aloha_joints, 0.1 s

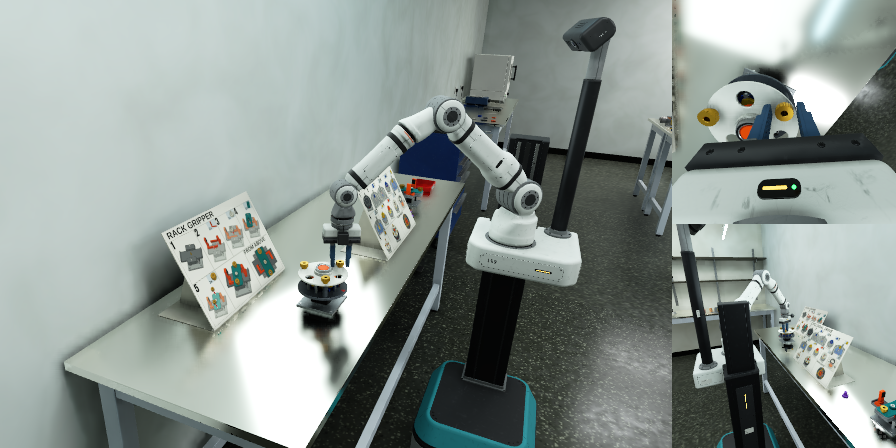R joints 52 44 89 0 46 -81, 435 -471 120, 0 0 -100, -49 87 0, 35. Torso joints 592. Base. Camera 1668 6 763, -86 -35 -36, -39 92 4
[0.899, 0.775, 1.556, 0.001, 0.809, -1.414, 0.32, 0.592, 0.000, 0.000, 0.000]

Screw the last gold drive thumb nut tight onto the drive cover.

[0.899, 0.776, 1.554, 0.002, 0.809, -1.894, 0.32, 0.592, 0.000, 0.000, 0.000]
